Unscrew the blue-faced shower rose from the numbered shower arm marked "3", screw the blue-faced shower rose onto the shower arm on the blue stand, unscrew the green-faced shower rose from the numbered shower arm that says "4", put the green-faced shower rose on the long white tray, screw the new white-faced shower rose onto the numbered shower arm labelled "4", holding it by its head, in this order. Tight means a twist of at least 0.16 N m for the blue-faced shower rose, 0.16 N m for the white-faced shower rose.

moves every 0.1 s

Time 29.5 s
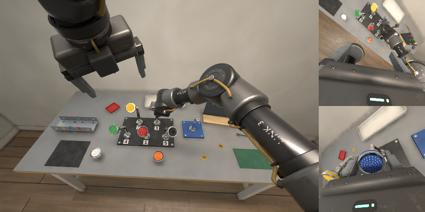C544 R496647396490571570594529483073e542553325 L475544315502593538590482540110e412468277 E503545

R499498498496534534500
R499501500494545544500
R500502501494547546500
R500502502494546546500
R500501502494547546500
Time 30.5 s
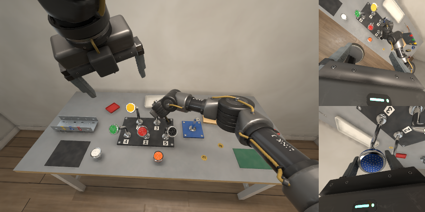C544 R496647396490571570423539450074e560579324 L474544315502593538590482540110e411468277 E503545

R500500500494546546500
R499500500494546545500
R500500500494547546500
R499500500494547546500
R500500500495546546500e499540479
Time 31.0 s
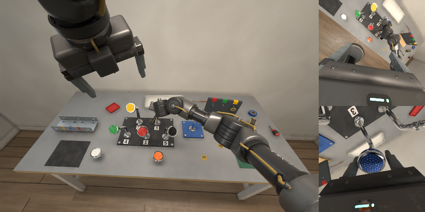C544 R496647396490571569409466522074e563596317 L474544315502593538590482540110e412468277 E503545

R500500500495546545500
R500500499494546545500
R499499499494546545500
R500500500494546545500
R499500500495546545500
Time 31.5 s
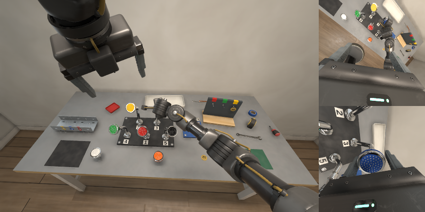C544 R496647396490571569492430571074e558612306 L474543315502593538590482540110e412468277 E503545

R500500500495546545500
R499499499494547546500
R500500500494544543460
R500500500496531529460
R500500500499512511460
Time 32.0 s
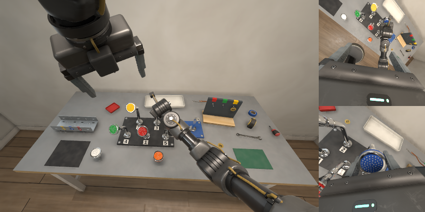C544 R496647396490571569573458554064e549620298 L475543315502593538590482540110e412468277 E503545

R500499501503487487460
R500498501506467468490
R500498500507456456490
R500499500507453453490
R500499500508452452500
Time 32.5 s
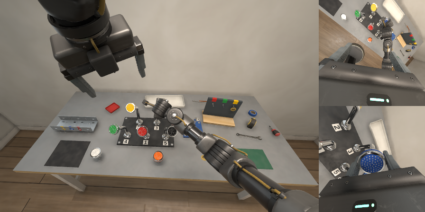C544 R495647396490571569515432572064e555616303 L474543315502593538590482540110e411468277 E503545

R500499500508452452500
R500499500508452453500
R500499500508452453500
R499499500507452454500
R499499500507452454500
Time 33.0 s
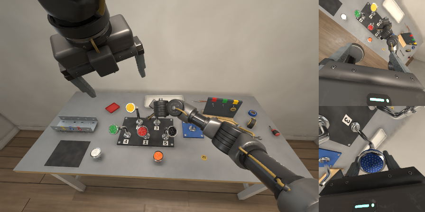C544 R496647396491571570419454537064e562602314 L474543315502593538590482540110e411468277 E503545

R499499500507452454500
R500499500507453454500
R500499500506453455500
R500499500506453455500
R500499500506453455500
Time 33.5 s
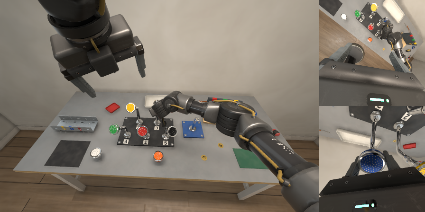C544 R496647396491571570417533455064e561584323 L474543315502593538590482540110e412468277 E503545

R500499500506453455500
R500499499506453454500
R500499499506454454500
R500498499506453454500e484470504
R500498499506453454500
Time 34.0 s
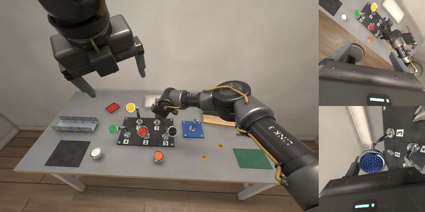C544 R496647396490571570499570429064e555567326 L474544315502593538590482540110e412468277 E503545

R500498498506453454500
R500497498506454454500
R501497498507454454500
R501496498507457457500
R501496498505471471500
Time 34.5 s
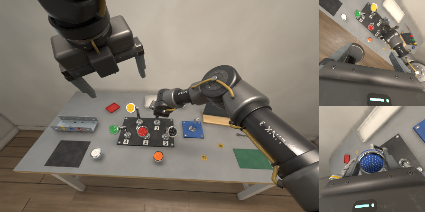C544 R496647395490571570591535478064e544555325 L475544315502593538590482540110e412468277 E503545

R501496498502487487500
hold
hold
hold
R501499498500500500500
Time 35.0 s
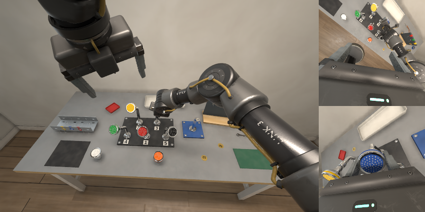C544 R496647395490571570594529484064e542553324 L475544315502593537590482540110e412468276 E503545

hold
hold
hold
R501498498500501501510
R501497498500504504500
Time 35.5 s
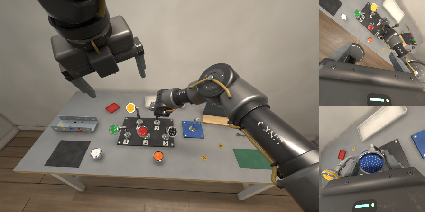C544 R496647395490571570594529484073e542553325 L475544315502593538590482540110e412469277 E503545

R500497498498518518500
R499499499496533534500
R499501501494543543500
R500501502494546546500
R500501502494547546500
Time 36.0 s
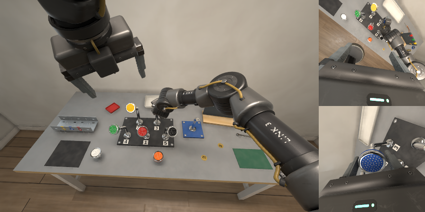C544 R496647395490571570550564442074e550560326 L474544315502593538590482540110e412469277 E503545

R500501501494546546500
R500500500494546546500
R500500500494546546500
R500500500494546546500
R500501501494546546500
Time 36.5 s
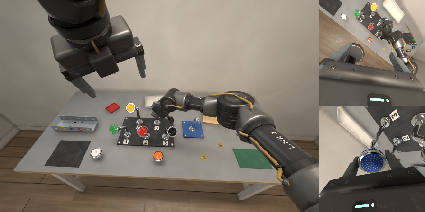C544 R496647396490571570447556436074e559576325 L474544315502593538590482540110e412469277 E503545

R500501501494546545500
R500500500494546545500
R500500500494546546500
R500499500494546545500
R500500500494546546500
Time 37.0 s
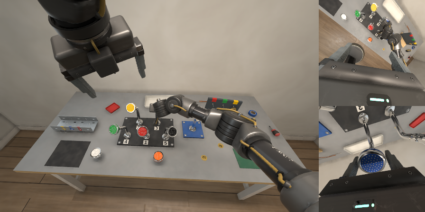C544 R496647396490571569402481506074e563592319 L474544315502593538590482540110e412469277 E503545

R499500499494546546500
R500500499495546545500
R499499500495547545500
R500500500494546545500
R500500500494546546500
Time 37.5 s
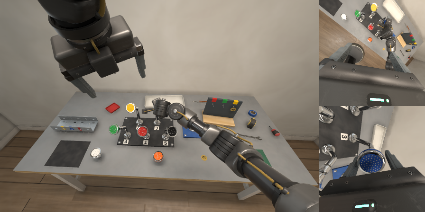C544 R496647396490571569469431566074e561609309 L474544315502593538590482540110e412469277 E503545

R499500500494546545500
R499500500495544543460
R500500499497531529460
R501500499499512511460
R500498501503487487460
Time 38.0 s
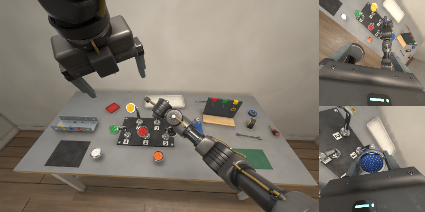C544 R496647396490571569537438569064e555617301 L475544315502593538590482540110e412469277 E503545

R499498500505467468490e513487513
R499498500506456457490
R499498500507453454490
R499498500507452453500
R500498500507453453500
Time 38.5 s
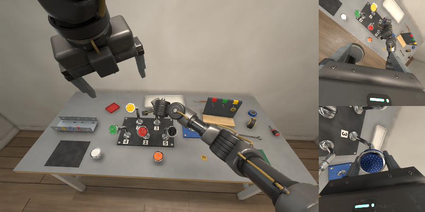C544 R496647396490571569441440554064e560608310 L474544315502593538590482540110e411468277 E503545

R500499500508452453500
R500499500507453454500
R499499500507452454500
R500499499507453455500
R500499499506453455500
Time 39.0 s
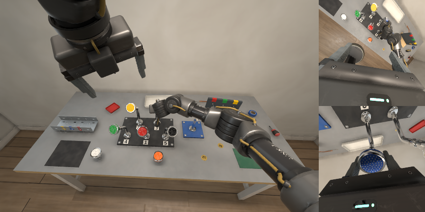C544 R496647396491571570402504483064e562591320 L474544315502593538590482540110e412468277 E503545

R500499499506453455500
R500499499506453454500
R500499499506454455500
R500499499506454455500
R501498499506453454500
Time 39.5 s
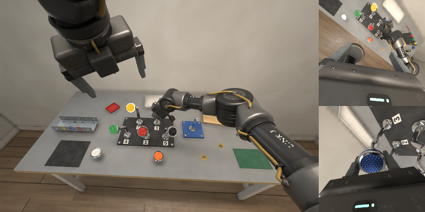C544 R496647396490570570468565431064e558573325 L475544315502593538590482540110e412468277 E503545

R501498499506453454500
R501498499506454454500
R501497499506454454500e481471501
R501497498506454454500
R501496498506454455500
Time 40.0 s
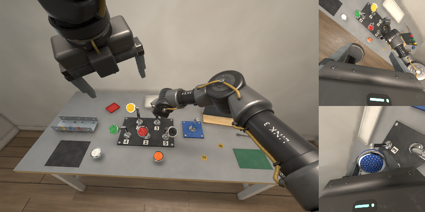C544 R496647395490571570568556453064e549559326 L475544315502593538590482540110e412469277 E503545

R501496498506456456500
R501496498505470470500e486485499
hold
hold
hold
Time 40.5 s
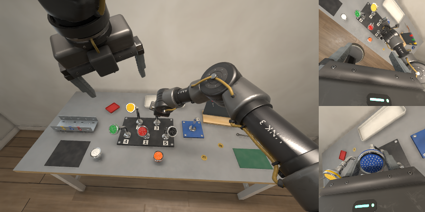C544 R496646395490570570594529483064e543552325 L474543315502593538590482540110e412468277 E503545

hold
hold
hold
R498499499
hold
hold
